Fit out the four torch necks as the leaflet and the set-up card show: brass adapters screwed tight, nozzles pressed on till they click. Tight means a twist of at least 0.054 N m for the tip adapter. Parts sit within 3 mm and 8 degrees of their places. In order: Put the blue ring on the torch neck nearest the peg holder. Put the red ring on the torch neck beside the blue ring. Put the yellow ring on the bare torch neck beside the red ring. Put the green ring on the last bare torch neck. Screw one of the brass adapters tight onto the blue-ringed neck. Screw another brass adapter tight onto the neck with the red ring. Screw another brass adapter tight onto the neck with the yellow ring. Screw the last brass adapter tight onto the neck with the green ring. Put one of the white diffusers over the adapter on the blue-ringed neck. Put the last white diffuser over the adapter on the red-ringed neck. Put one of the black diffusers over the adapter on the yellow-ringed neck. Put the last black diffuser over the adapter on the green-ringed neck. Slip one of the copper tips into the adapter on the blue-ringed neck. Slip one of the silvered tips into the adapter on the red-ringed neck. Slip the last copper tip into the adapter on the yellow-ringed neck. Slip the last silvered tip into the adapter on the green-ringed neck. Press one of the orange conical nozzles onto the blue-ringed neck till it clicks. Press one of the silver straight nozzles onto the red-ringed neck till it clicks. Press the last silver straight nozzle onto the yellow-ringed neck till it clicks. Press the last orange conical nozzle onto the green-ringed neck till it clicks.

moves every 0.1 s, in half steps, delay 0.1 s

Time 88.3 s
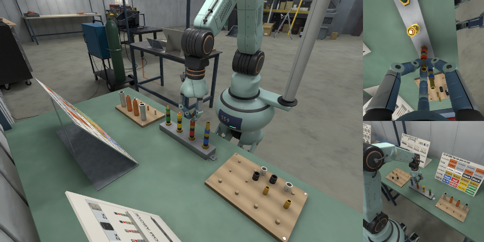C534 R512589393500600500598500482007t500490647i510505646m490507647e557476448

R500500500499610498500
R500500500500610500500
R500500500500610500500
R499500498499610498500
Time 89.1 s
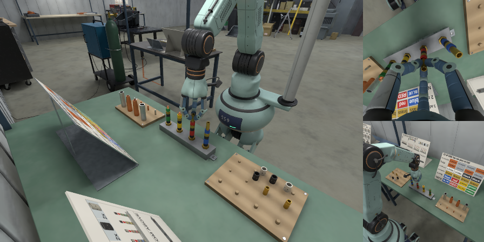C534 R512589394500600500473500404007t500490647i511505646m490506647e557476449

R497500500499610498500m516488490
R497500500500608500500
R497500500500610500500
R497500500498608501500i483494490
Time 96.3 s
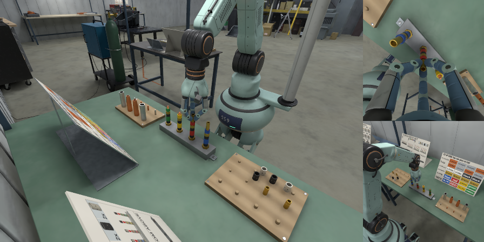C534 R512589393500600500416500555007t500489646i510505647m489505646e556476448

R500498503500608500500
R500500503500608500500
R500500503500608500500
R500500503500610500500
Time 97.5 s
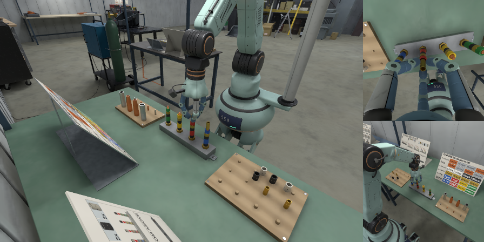C534 R512589393500600500480500598019t500482646i514508646m484508646e557476448

R500500500500392500500m501500500
R500500500501388502500m501500500
R500500500501388502500
R500500500500392500500
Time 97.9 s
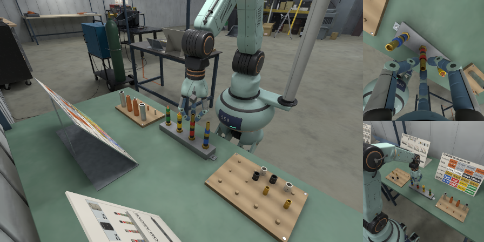C534 R512589394499600500414500551021t500481647i516509646m484509647e557476449

R500500500500390500500
R500500500501390502500
R500500500501388502500
R500500500502392499500
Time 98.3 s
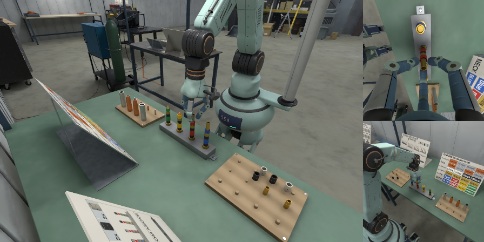C534 R512589394500600500405499470021t500481647i516509646m484509647e557476449

R500500500502392499500
R499500498501390502500
R500500500501390502500
R500500500500390500500
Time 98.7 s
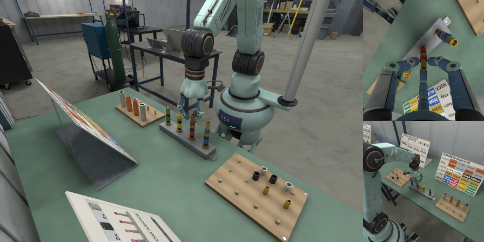C534 R512589393500600500458500409021t500481647i516509646m484509647e556476448

R500500500500392500500
R500500500501390502500
R500500500501390502500
R500500500500390500500
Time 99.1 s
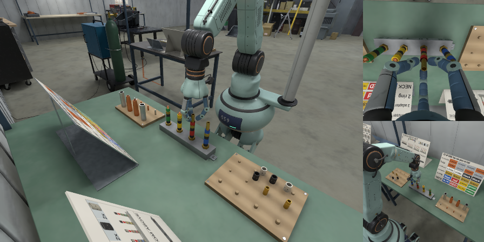C534 R512589393500600500539500408021t500481647i516509646m484509647e556476448

R500500500500390500500
R500500500501390502500
R500500500501392502500
R500500500501390502500
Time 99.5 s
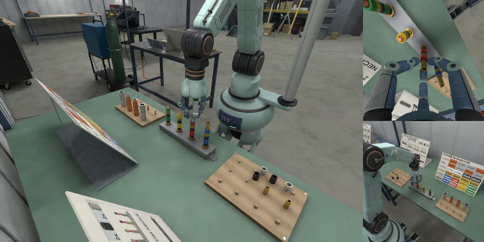C534 R512589393500600500594500467021t500481647i516509646m484509647e556476448

R500500500501390502500t500505500i496498500m504498500
R500500500500392500500
R500500500500398500500t500505500i496497500m504498500
R500500500500436500500t500505500i496497500m505497500
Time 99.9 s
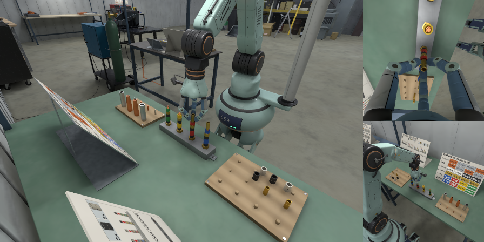C534 R512589393500600500588500547014t500486647i513508647m487508647e556476448

R501500502500478500500t500505500i496497500
Rt500505500i495498500m500500499
R500500500t500503498i496498498m505498497
R500500500500506500500t500508495i490495494m512494493
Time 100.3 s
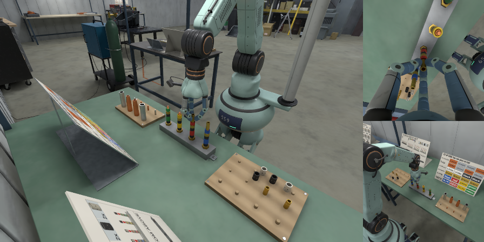C534 R512589393500600500578500563010t500488648i511506648m487507647e556476448

R500500500500542500500t500514491i484490488m519489488
R500500500500580500500t500513493i485491490m517490490
R500500500500598500500t500513493i484491489m518489489
R500498500500598500500t500515492i482491488m519488488
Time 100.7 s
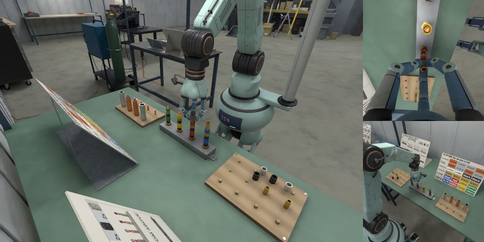C534 R512589393500600500596500527007t500489646i510505646m490507646e556476448

R500498500500598500500t500516491i479490486m521487486
R500498500499600498500t500517490i478489485m521486485
R500498500499600498500
R500498500500598500500
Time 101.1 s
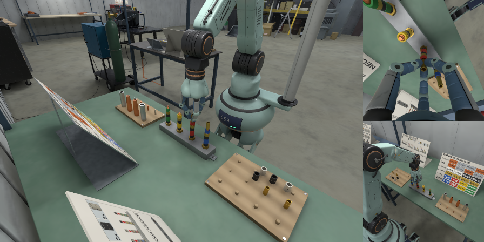C534 R512589394500600500588500453006t500490646i510505646m490507646e556476448

R500498500500598500500
R498498501500598500500
R497498500499602498500
R499498498499598498500
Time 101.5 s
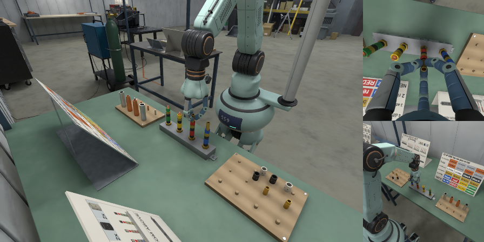C534 R512589394500600500532500405006t500490646i510505646m490507646e556476448

R498498501500600500500
R498498501500600500500i477491484m520485485
R497498500500600500500
R497498500500596500500
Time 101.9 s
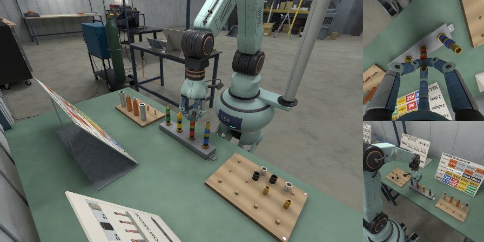C534 R512589394500600500458500409006t500490646i511504646m491507646e556476448

R497498500498574501500
R498498501498554501500
R498498501500542500500
R497498500499540498500
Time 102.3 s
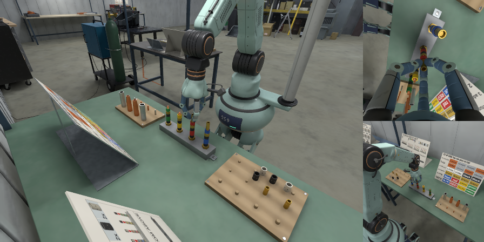C534 R512589393500600500418500442006t500489646i511504646m491506646e556476448

R497498500500540500500i476492484m519485485
R498498501500540500500
R498498501498542501500
R497498500498542501500
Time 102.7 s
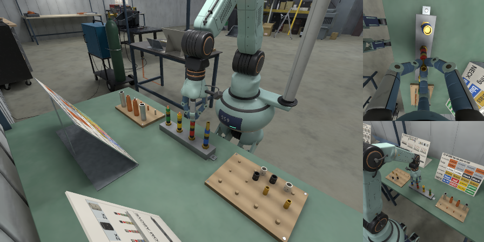C534 R512590393500600500405500470006t500489646i511504646m491506646e556476448

R497498500500540500500i475493484m518484486
R497498500500538500500
R497498500500530500500
R497498500500520500500i474495484m517483486
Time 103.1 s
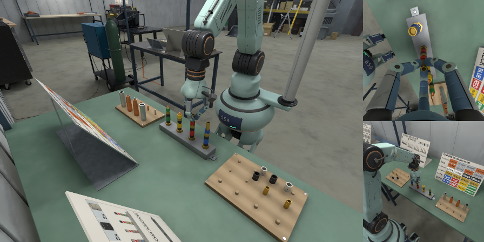C534 R512590393500600500400500499006t500489646i511503646m491507646e556476448

R497498500500514500500
R498498501498512501500
R500500500500498500500i474496484m516481486
hold
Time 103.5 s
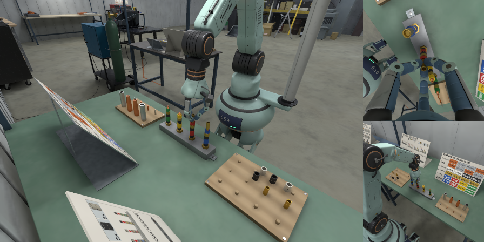C534 R512590393500600500400500509006t500489646i511503646m491507646e556476448

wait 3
Rt501512493i481496489m513486490
Rt500504499i494499498m504496498
Rt500499500i501501500m499501500
Rt500497500i503502500m497501500
Rt500495499i504503499m495502499
Rt500493500i504505500m494502500
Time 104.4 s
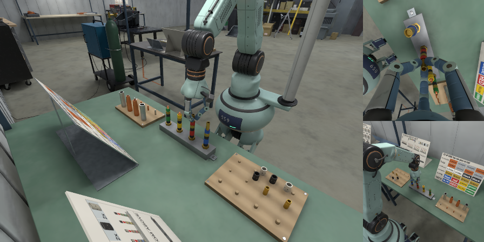C534 R512589393500600500400500506011t500487647i513504646m490508646e556476448

hold
Rm497501501
Ri500502500
Ri500501500
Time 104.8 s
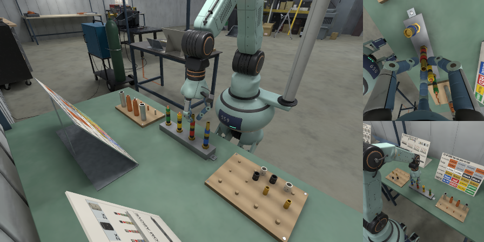C534 R512590393500600500400500506022t500480647i516509646m484510647e556476448

Rt500501500m500499500
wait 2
R500476500
R502454499500498500500
R511444488500492500500
R524446471500486500500
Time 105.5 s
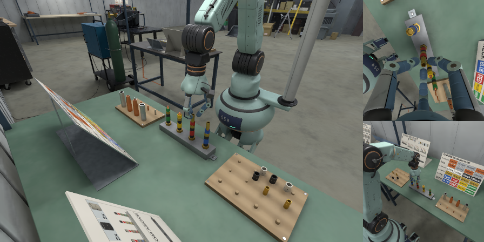C534 R512584393500600500400500506022t500481647i517509646m484509647e558475450

R547466448500478500500
R563492429500474500500
R571508421500472500500
R571518421499472498500
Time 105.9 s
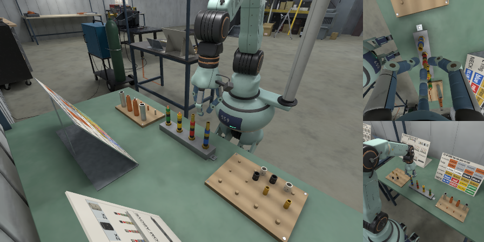C534 R522577383500600500400500490022t500481647i517509646m484509647e561475449

R573524420499470498500
R568530423499472498500
R567534424499472498500
R567536424499472498500
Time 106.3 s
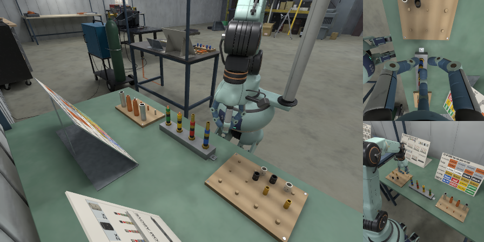C534 R537582365500600501405500469022t500481647i517509646m484509647e561479438

R568540426499472498500
R568546426497470500500
R566550427497470500500
R562554432499472498500
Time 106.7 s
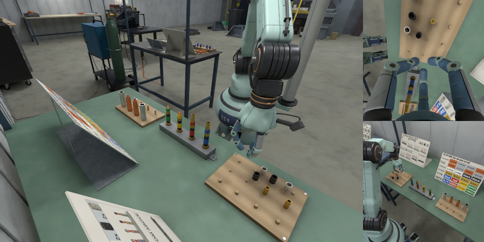C534 R552591349500600501414500449022t500481647i517509646m484509647e564486424

R552558442499474498500
R539558455497478500500
R520548476497486500500
R507534493
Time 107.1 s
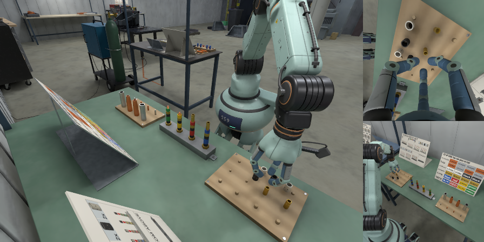C534 R563603336500600501426500433022t500481647i517509646m484509647e567496411

R500518500
R498506501500500500500
hold
R500500500
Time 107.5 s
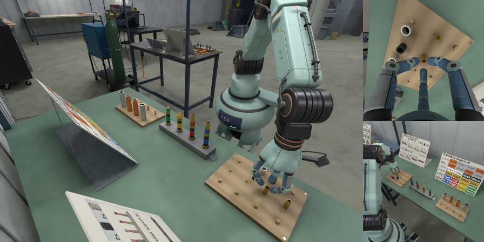C534 R564607335500600500427500431022t500481647i517509646m484509647e568499409

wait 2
R502510499
R502520499
R502526499
R500524500t500505500i496498500m504498500
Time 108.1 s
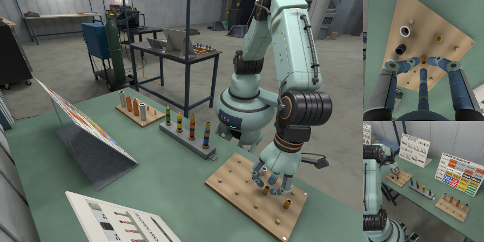C534 R565610335500600500427500431022t500481647i517509646m484509647e568500408

R500516500
R500506500t500505500m504497500
Rt500505500i496498500m505497500
Rt500505500i496498500m505497500
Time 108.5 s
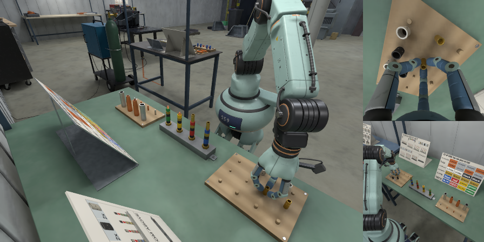C534 R565613335500600500427500431014t500486647i513508646m487507647e567501406

Rt500505500i496498500m505497500
Rt500503498i497498498m504498497
R500498500t500506496i492495495m509495494
R500480500t500510494i487493492m514492491
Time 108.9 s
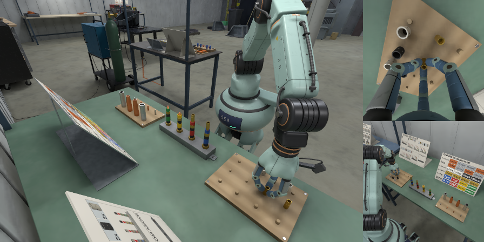C534 R565613335500600500427500431009t500489648i512507647m489506648e567501406

R498456501500498500500t500511494i487493492m514492491
R496436505500492500500
R489426512500486500500
R472422529500478500500m513493492
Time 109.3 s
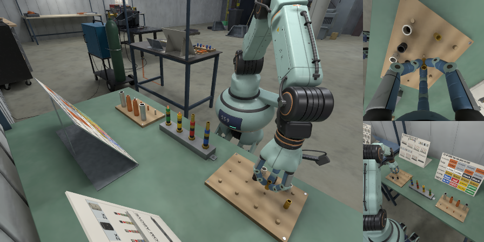C534 R564605336500600500429500429007t500490646i511506646m490505646e568497410

R456428548500472500500
R443438562500470500500
R438450568501470502500
R434458570503470500500
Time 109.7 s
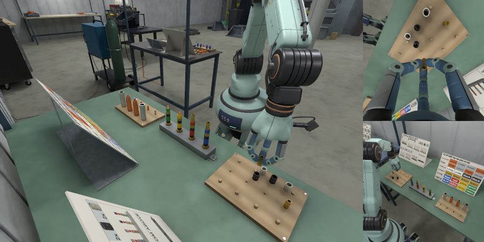C534 R555589345500600499444499417007t500490646i511506646m490505646e565487423

R431464573503470500500
R430470574501470502500
R429474576501470502500
R429478576503470500500
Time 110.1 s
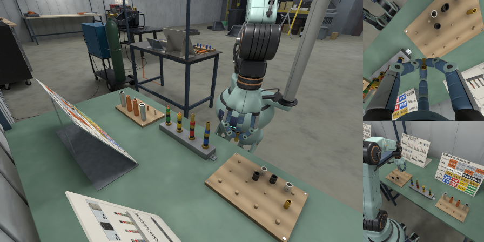C534 R541581361500600499465499406007t500490646i511506646m490505646e562480436

R429482576503470500500
R428486575501470502500
R427490578501470502500
R427494578501470502500
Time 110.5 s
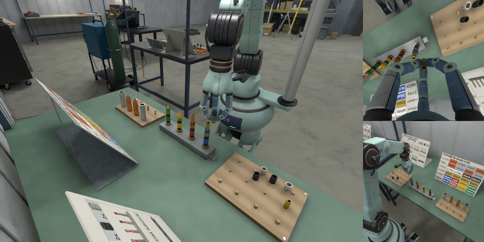C534 R525576377501600499487499401007t500490646i511506646m490505646e561475447

R428498575502470503500
R429504576504470502500
R430510574503470500500
R438522565501472502500
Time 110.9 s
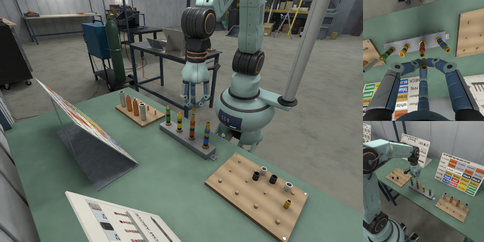C534 R510576394501600499510499401007t500490646i511506646m490505646e560474453

R452534550501478502500
R472536529501486502500
R491528509
R500518500t500508496i489495494m511494494
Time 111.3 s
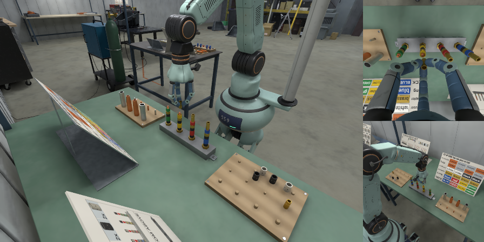C534 R499582405501600499527499404007t500490646i511506646m490505646e556475454

Rt500506497i491496495m509496495
R500500500501500502500
R500500500
hold
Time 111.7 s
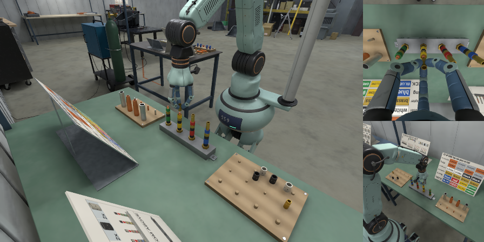C534 R499584406500600500527500404007t500489646i511506646m490506646e556475453

hold
hold
R498502501
R498506501
R498510501
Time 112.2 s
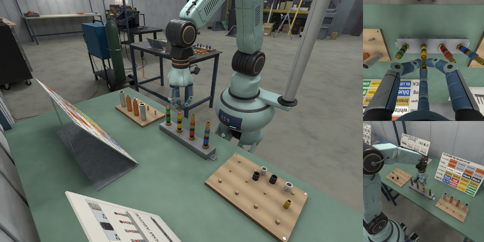C534 R499585406500600500527500404008t500489646i511506646m490506646e556475453

R498512501
R500510500
R500510500
R500508500
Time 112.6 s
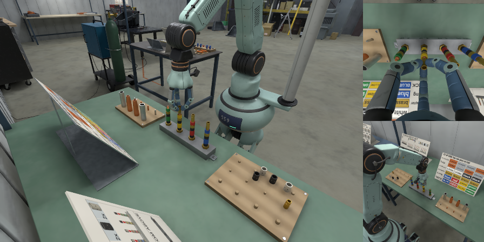C534 R499587406500600500527500404008t500489646i511506646m490506646e555476452

R500504500
R500502500
hold
Rt500507496i489494494m510494494
R500502500500514500500t500510495i486493492m514492492
R500502500499554498500t500511494i484491490m516491490
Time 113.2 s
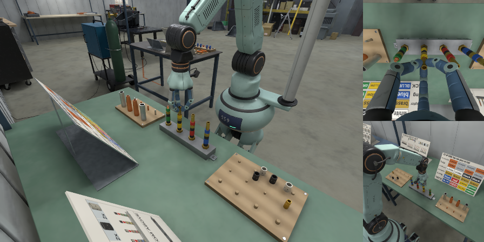C534 R499587406500600500527500404007t500490646i511507646m490506646e554476452

R500502500499590498500i483492490
R500502500500604500500
R499502498500608500500m515492491
R499502498499604498500
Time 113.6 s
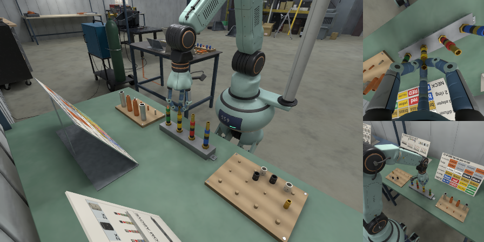C534 R499588406500600500470500405007t500490646i511506646m491506646e554476452

R499502498499606498500
R499502498500606500500
R499502498498608501500
R499502498498606501500
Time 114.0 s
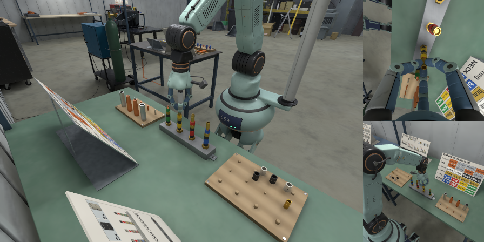C534 R500588406500600500410500456007t500490646i511506646m491505646e554476452

R497502500499608498500
R496502498499606498500
R497502500498608501500
R497502500498606501500
